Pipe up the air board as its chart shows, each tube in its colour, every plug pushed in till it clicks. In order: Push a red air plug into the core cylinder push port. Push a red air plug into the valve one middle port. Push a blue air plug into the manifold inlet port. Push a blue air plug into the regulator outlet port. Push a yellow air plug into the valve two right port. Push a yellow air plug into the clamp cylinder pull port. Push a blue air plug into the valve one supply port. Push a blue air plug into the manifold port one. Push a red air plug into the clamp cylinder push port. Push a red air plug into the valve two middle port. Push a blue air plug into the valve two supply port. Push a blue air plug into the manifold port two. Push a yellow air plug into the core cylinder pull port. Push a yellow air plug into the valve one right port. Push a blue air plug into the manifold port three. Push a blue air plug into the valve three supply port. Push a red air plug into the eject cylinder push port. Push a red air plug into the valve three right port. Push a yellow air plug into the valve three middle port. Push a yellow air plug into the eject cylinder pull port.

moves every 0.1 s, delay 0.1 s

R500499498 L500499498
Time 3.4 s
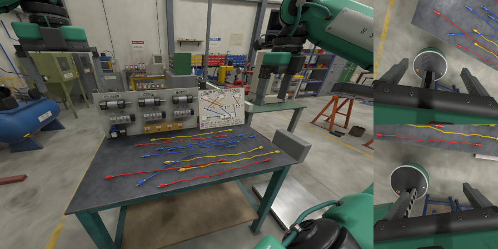C527 R564529348500600501585500553110e632517301 L429519337500600499585501553110e394504260 E468528

R500496498 L499496498
R499489498e499490501 L499489498e501491502
R499481498e499481501 L500482498e500482501
R500477498e499477501 L500477498e501478501
R500478498e499479501 L499478498e501480502
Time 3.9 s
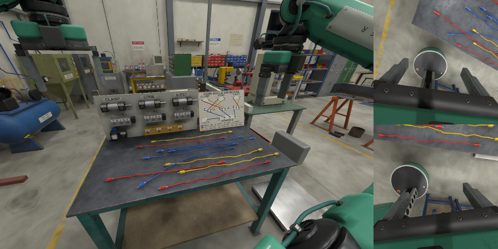C527 R564529348500600500585500553110e632517301 L429518337500600499585501553110e395503260 E468528

R500483499e500483502 L500483498e500484502
R499491499 L500492499e500491501
L499498499e501498501
L499499498e501501501
Le501501502
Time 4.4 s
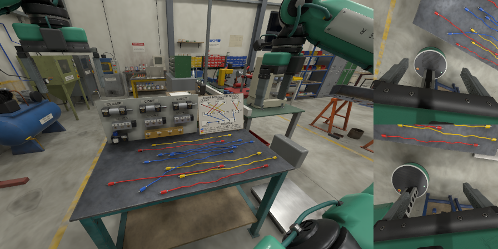C527 R564529348500600500585500553110e632517301 L429519337500600499585501553110e394504260 E468528

hold
R500499498
B504497496
B513491489
B523483481
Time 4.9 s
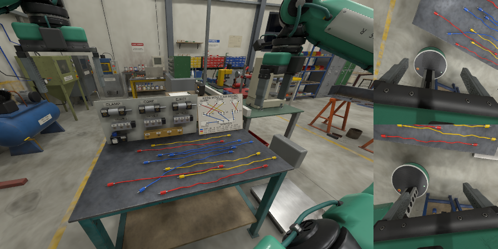C527 R564529349500600501585500553110e632517303 L429518337500600500585500553110e395504262 E468528

B532476473
B540470466
B546465461
B548462458
B549462457
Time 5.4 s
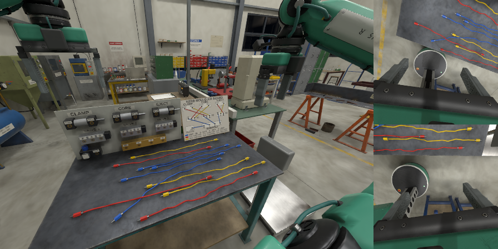C527 R564529349500600500585500553110e632517301 L429519337500600499585501553110e395504261 E468528

B547464459
B544466462
B538471467
B531477474
B521484482
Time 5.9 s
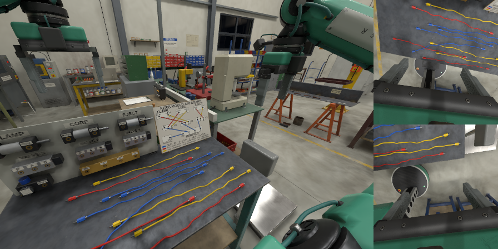C527 R564530348499600500585501553110e632517300 L429519337500600499585501553110e394504259 E468528

B511492490
hold
hold
hold
hold
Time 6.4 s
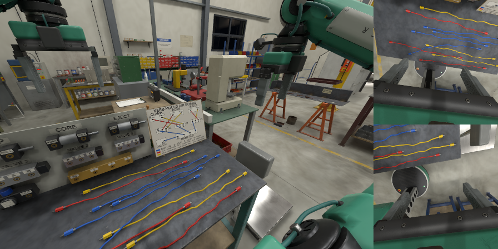C527 R564529348500600501585500553110e632517302 L428518337500600500585500553110e394504261 E468528

hold
hold
hold
R499498497 L499499497
E511507
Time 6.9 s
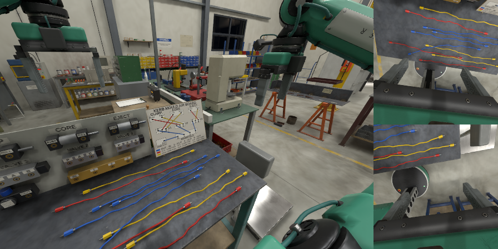C527 R564529348500600500585500553110e632517301 L429519337500600499585501553110e394504261 E468528

E536523
E566542
E586555
E587555
E565541
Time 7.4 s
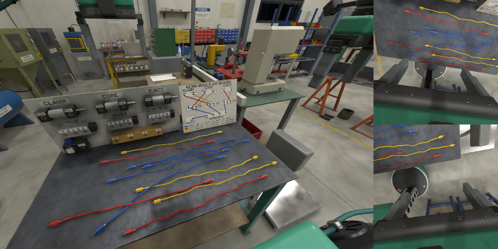C539 R599525324500600500597500523110e649513257 L468514357499600499597501523110e411499295 E487539

hold
L499499498
hold
hold
hold
hold
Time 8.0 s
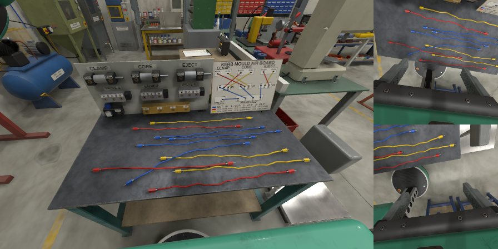C544 R611523312500600501599500510110e651511239 L484513361499600499599501511110e420498307 E494544

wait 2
R501501499500501501500
R504504500500503501500
R507507501500506502500
R509510501499508503500e505510499
R511513503499509504500e505512499
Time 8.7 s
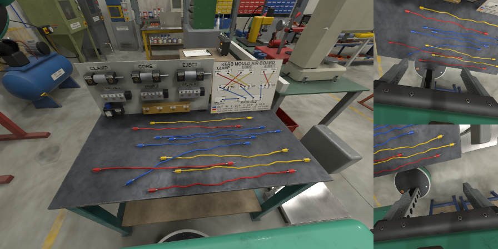C544 R614527313496600500600504502110e653515239 L484513361499600499599501511110e420498307 E494544

R512517504499511504500e507516501
R514521505498512504500e508520503
R514525506497513505500e509524503
R514530508496515506500e509527505
R512534510496516506500
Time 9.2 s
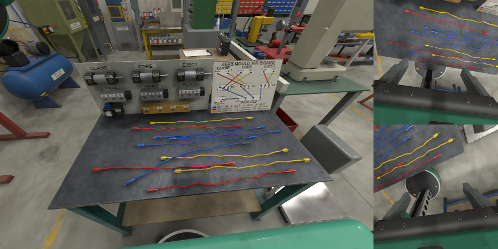C544 R622540317486599497596513477110e658527240 L484513361499600499599501511110e420498307 E494544

R509537512495516505500
R506540513493516505500e507532512
R502544515492516505500e506536518
R496547518492516504500e504537523
R490548519491515503500e503537526
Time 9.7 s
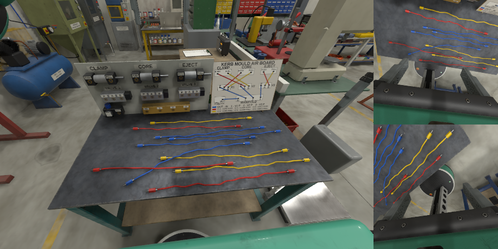C544 R625564326474596490583517447110e661545247 L484513361499600499599501511110e420498307 E494544

R484548521490514502500
R479548522489513500500e497535534
R473547523489512498500e494532538
R467545523490511496500e490527541
R463542523490510494500e487523543
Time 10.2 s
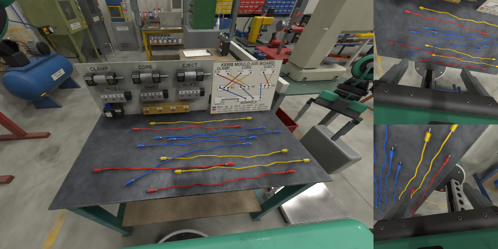C544 R612591338470593477567503426110e658563266 L484513361499600499599501511110e419498307 E494544

R460539521491509492500e484519544
R459536520492508489500e482511544
R458533518494508487500e479506545
R459528517496507486500e476501546
R461525516497506484500e474495545
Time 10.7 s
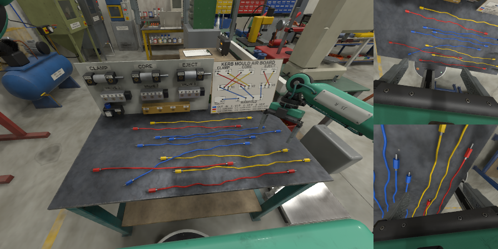C544 R590611350486593467552478417110e648568290 L484513360499600499599501511110e420498306 E494544

R466521514499506482500e473491542
R470518513502506481500e472488539
R474515513504506480500e471483537
R480510513505505480500e470478535
R485506514507505480500e470477531
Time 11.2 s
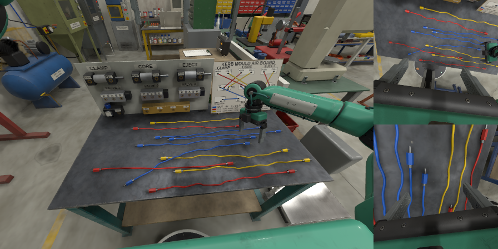C544 R575620358517594469531465412110e632559311 L484512360499600499599501511110e420497306 E494544

R490503514509505480500e471477526
R494501514510505481500e470475524
R498498514511504482500e473474519
R502494514512504483500e474475516
R504492514512504485500e477475512
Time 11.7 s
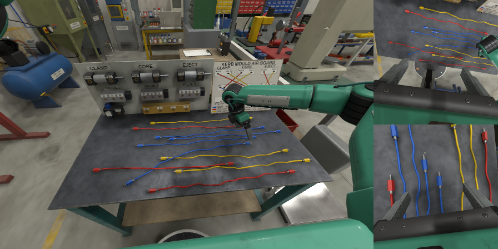C544 R573622366548586483511475404110e618546322 L484513360499600499599501511110e420498306 E494544

R505490513511503486500e477478511
R506489512511502487500e478479509
R506489511510502489500e480480507
R506489510509502491500e482484506
R505489508508502492500e486487504
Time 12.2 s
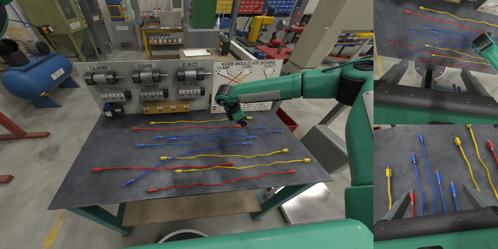C544 R576616374566575496502493400110e608534326 L485513360499600499599501511110e420498306 E494544

R504491506506501494500e490492503
R503494504504501496500e492496503
R502495502e494497502
R500497500501500499500
hold
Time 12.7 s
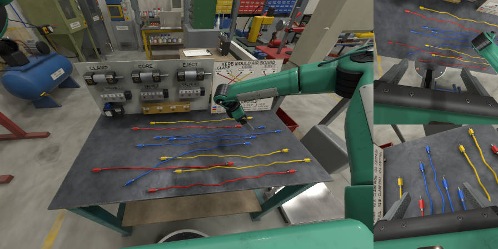C544 R578613376570571500500500400110e605530327 L484513360499600499599501511110e420498306 E494544

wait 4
R499498498
hold
hold
hold
R500500501500500500460 L493512502502495502460e493497497
R499502502500500500460 L486526505504490504460e486492491
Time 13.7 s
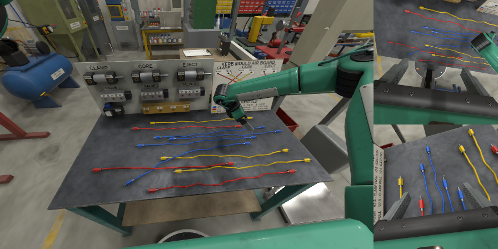C544 R578613376570571500500500400110e604530327 L484513360499600500599501511110e419497305 E494544

R498503503500500500460 L480535507505487506460e485489486
R498503504500500500460 L478539508506486506460e486491488
R499502504500499500462 L478540509506485506460e486500496
R499503505 L477541509506484507500e488506502
R499504505 L477542509506484507500e490508503
